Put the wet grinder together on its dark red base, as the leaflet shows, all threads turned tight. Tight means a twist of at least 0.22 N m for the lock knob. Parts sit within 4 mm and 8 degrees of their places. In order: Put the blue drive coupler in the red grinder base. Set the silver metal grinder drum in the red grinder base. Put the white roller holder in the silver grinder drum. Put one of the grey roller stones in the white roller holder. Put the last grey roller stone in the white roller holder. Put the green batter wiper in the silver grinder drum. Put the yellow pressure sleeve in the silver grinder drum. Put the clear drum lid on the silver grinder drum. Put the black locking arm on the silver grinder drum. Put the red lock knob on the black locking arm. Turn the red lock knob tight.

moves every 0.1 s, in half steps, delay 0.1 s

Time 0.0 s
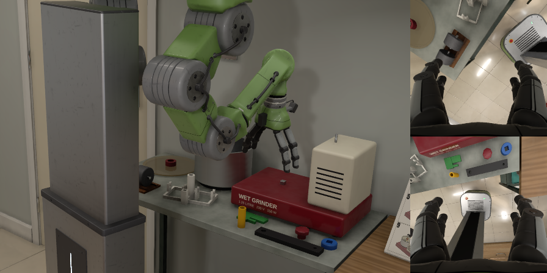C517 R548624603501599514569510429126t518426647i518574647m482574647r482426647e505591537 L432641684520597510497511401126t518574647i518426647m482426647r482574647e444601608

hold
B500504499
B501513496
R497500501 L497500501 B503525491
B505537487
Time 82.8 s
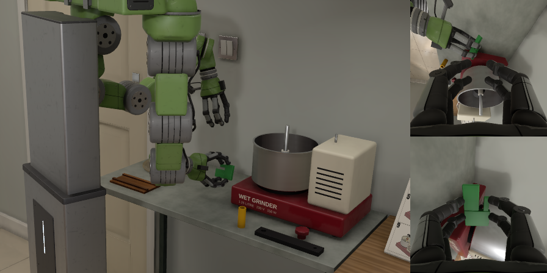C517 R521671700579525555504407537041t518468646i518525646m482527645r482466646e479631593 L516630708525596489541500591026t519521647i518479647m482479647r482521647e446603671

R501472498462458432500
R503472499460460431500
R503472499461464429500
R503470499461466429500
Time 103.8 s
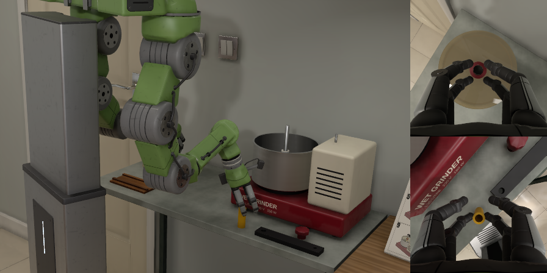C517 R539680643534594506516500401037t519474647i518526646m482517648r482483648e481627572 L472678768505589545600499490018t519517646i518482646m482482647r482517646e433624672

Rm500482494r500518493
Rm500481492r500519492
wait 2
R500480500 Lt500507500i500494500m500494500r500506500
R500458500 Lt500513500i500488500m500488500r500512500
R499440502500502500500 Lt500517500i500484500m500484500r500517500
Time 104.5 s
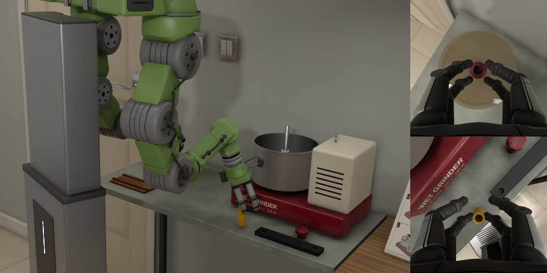C517 R539677643534594506516501401037t519474647i518526646m482516648r482483648e481626572 L472678768505589545600500490025t519520646i518480646m482480647r482520646e433624672

R499428506 Lt500513500i500486500m500486500r500514500
R503406517
R505388527500498500500
R509380536500486500500
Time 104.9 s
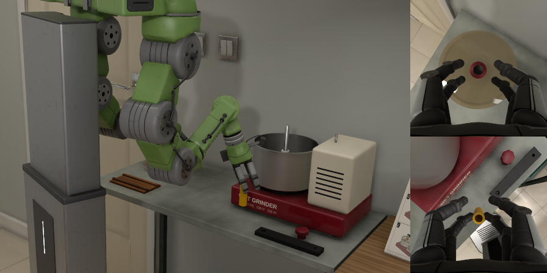C517 R540659646534594506516501401037t519474647i518526646m482516648r482483648e483623576 L472678768505589545600500490055t519536646i518465647m482465647r482535646e433624672

R516384544497476501500
R528388552499470502500
R540396558500464500500
R551404563501458498500
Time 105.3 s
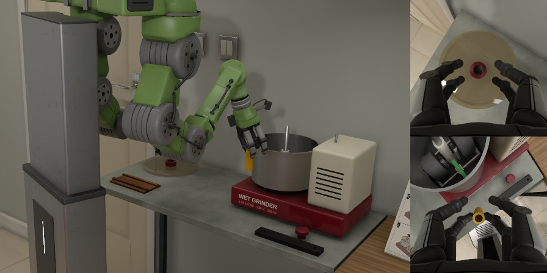C517 R544635657532594512534500406037t519474647i518526646m482516648r482483648e490612588 L472678768505589545600500490056t519536646i518464646m482464647r482536646e433624672

R559410565500454500500
R566416569502450501500
R570422570503448499500
R572428571503456499500
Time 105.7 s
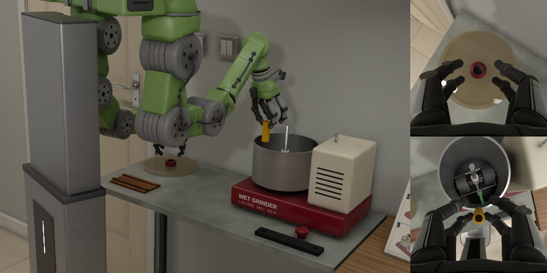C517 R558616673526594522565500424037t519474647i518526646m482516648r482483648e502598603 L472678768505589545600500490056t519536646i518464646m482464647r482536646e433624672

R568436570503466499500
R560456559503478499500
R547480545503488499500
R529506528
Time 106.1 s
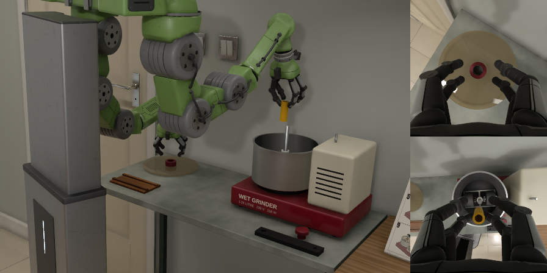C517 R572604687520594527580500440037t519474647i518526646m482516648r482483648e516583617 L472679768505589545600500490056t519536646i518464646m482464647r482536646e433624672

R511524510502498496500
R502522501
hold
R499502497
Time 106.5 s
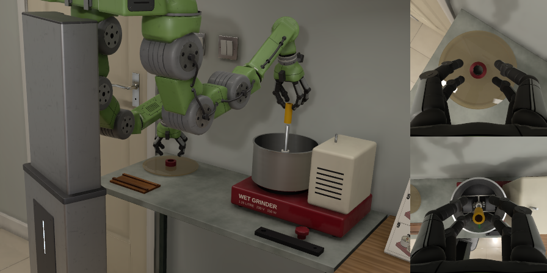C517 R574607690520594528581499442037t519474647i518526646m482516648r482483648e519583619 L472678768505589545600499490056t519536646i518464646m482464647r482536646e433624671

hold
hold
hold
R499500497
R499502497
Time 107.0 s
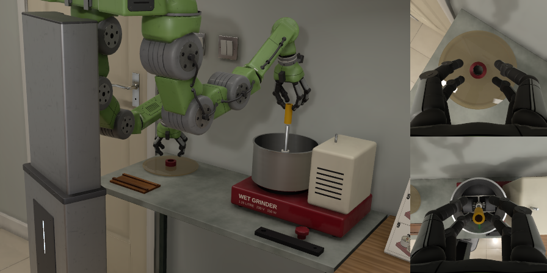C517 R575608691520594528581500442037t519474647i518526646m482516648r482483648e518584619 L472679768505589545600500490056t519536646i518464646m482464647r482536646e433624672

R499506497
R499512497
R499514497
R499512497
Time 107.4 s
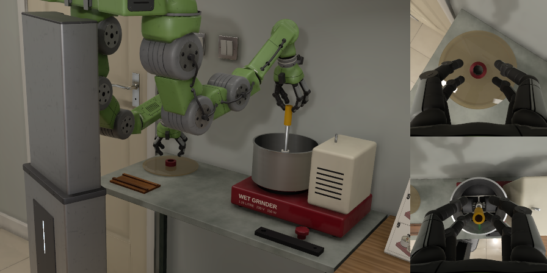C517 R574609691520594528581500442037t519474647i518526646m482516648r482483648e518585619 L472678768505589545600499490056t519536646i518464646m482464647r482536646e433624671

R499506497
hold
hold
R500510496501500498500
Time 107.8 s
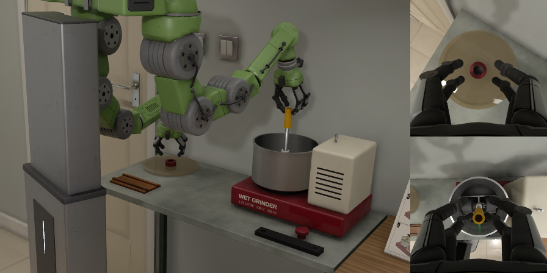C517 R575611691520594528581500442037t519474647i518526646m482516648r482483648e518586619 L472678768505589545600500490056t519536646i518464646m482464647r482536646e433624671

R498522495504500497500
R497534496
R499542497 L499498497
R499556497
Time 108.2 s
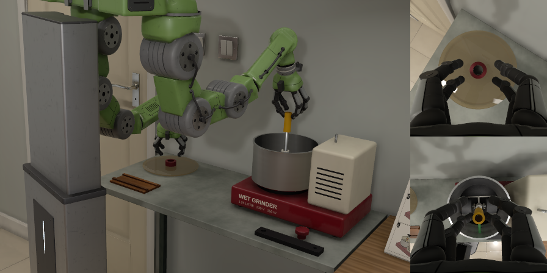C517 R574616691522593529581499442037t519474647i518526646m482516648r482483648e517590617 L472678768505589545600499490056t519536646i518464646m482464647r482536646e433624671

R499562497
R499550497
R499532497
R499520497
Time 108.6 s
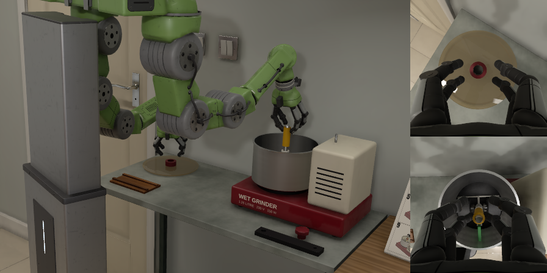C517 R575628691521593529581499442037t519474647i518526646m482517648r482483648e516596616 L472679768505589545600500490056t519536646i518464646m482464647r482536646e433624671

R501514498
R501508498
hold
hold
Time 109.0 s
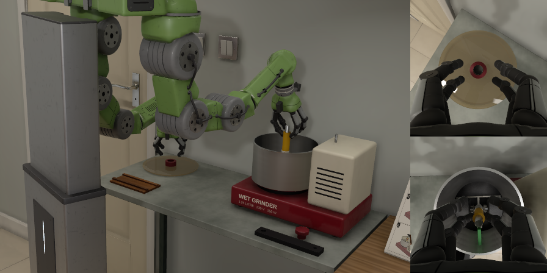C517 R575631691522593529581499442037t519474647i518526646m482516648r482483648e515598615 L472678768505589545600499490056t519536646i518464646m482464647r482536646e433624671

R499500497m500497499r500503499 L501516507
Rm500499500r500501500 L502534514
R501500498m500501500r500499500 L503536517
Rt500498500i500502500 L502530514
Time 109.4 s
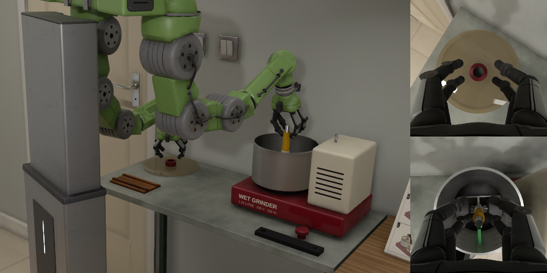C517 R575631691522593529581499442037t519474647i518526646m482517648r482482648e515598615 L472682770505589545600500490056t519536646i518464646m482464647r482536646e433625673

R499498497t500497500i500503500m500501500r500499500 L500522509
Rt500496500i500504500m500502500r500498500 L499514506
Rm500503500r500497500 L499506502
Rt500499500i500501500
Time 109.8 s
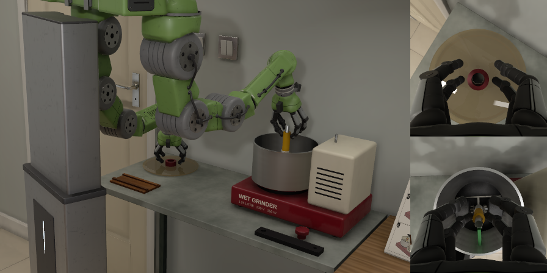C517 R575631691521593529581499442042t519471647i518529646m482519648r482480648e515598615 L473688773505589545600500490056t519536646i518464646m482464647r482536646e434625676

Rt500502500i500498500m500506499r500494499
Rt500503500i500497500m500507499r500494499
Rt500503500m500506499r500495499 Lm500510500r500490500
Rm500503499 Lm500513500r500487500
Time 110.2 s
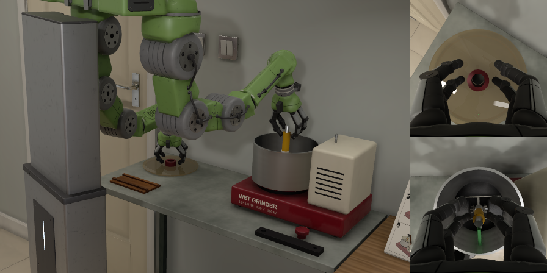C517 R575631691522593529581499442041t519471647i518528646m482524648r482475647e515598615 L473688773505589545600500490056t519536646i518464646m482464647r482536646e435625676

hold
Lm500508500
Lm500512499r500490500
Lm500516497r500486498
Lm500518496r500485498
Lm500520494r500482496
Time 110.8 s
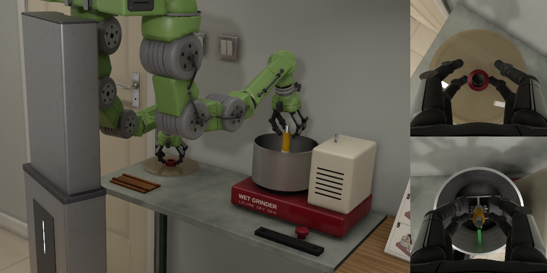C517 R575631691522593529581499442038t519473647i518527646m482527647r482473647e515598615 L473688773505589545600499490056t519536646i518464646m482473648r482527648e434625676

Lr500480494
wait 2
R494478490t500494500i500506500m500506500r500495500
R488454483t500493500i500508500m500507500r500493500
R481440475501506498500i500507500
R471438468504516497500t500497500
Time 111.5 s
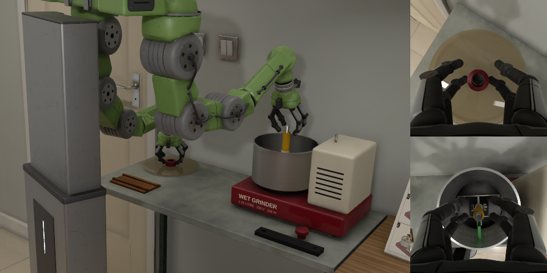C517 R574626689522593529581499442047t519468647i518531646m482531647r482469647e515597615 L473688773505589545600500490056t519536646i518464646m482472648r482527648e435625676

R459454457505540498500m500502500
R452476449507564504500
R447498449508578511500
R448514452513582515500
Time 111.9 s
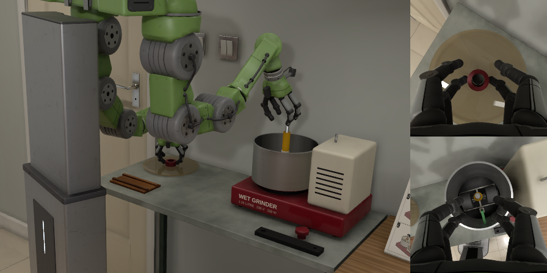C517 R566617680530592526561502421053t519466647i518534646m482534647r482466647e508598610 L473688773505589545600499490056t519536646i518464646m482472648r482527648e435625676

R452524454517582520500
R454532453521582526500
R455536451523580529500
R457540452527578531500
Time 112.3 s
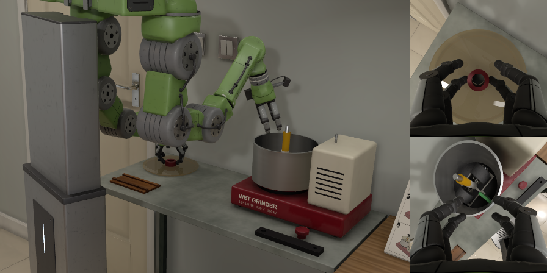C517 R555621670530593520503520402053t519466647i518534646m482534647r482466647e501604603 L473688773505589545600499490056t519536646i518464646m482472648r482527648e435625676

R462544455528576534500
R466550456529574537500
R469554458528574538500
R476558459528574538500
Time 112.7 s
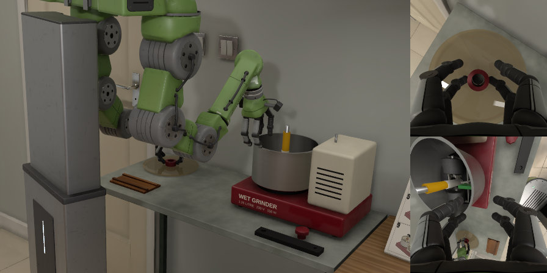C517 R546631661519595526444532424053t519466647i518534646m482534647r482466647e496615593 L473688773505589545600499490056t519536646i518464646m482472648r482527648e435625676

R485562463527574536500
R493566470523574534500
R499568475522578533500
R505570480519580529500
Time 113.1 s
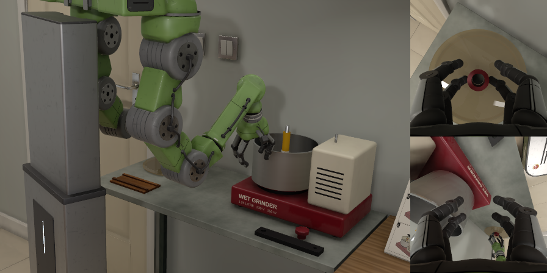C517 R542644653511592537406522473053t519466647i518534646m482534647r482466647e490628583 L473688773505589545600499490056t519536646i518464646m482472648r482527648e435625676

R512570490515582523500
R518568500512582517500
R525570517507572512500
R531568533503556508500
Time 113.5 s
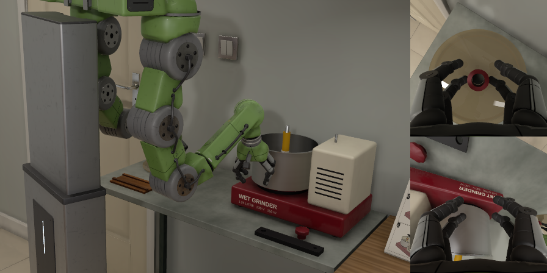C517 R545660652518590540406504535053t519466647i518534646m482534647r482466647e484634576 L473688773505589545600499490056t519536646i518464646m482472648r482527648e435625676

R530550535500532504500
R522528527
R511512514
R503504504
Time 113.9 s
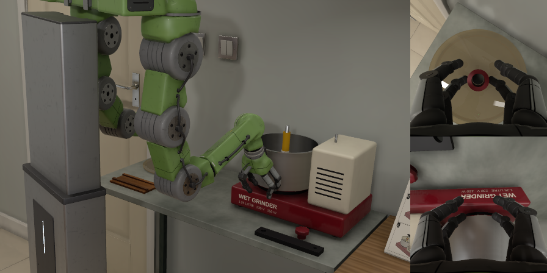C517 R552671658524591535419499558053t519466647i518534646m482534647r482466647e487634580 L473688773505589545600500490056t519536646i518464646m482472648r482527648e435625676

R500498500
hold
hold
hold
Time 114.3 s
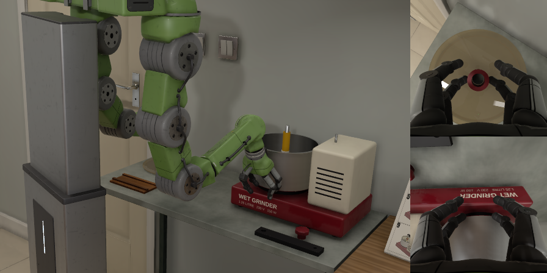C517 R552672659525590535419500558053t519466647i518534646m482534647r482466647e488634581 L473688773505589545600499490056t519536646i518464646m482472648r482527648e435625676

R503500504
R507498508
R506498510
R505500507
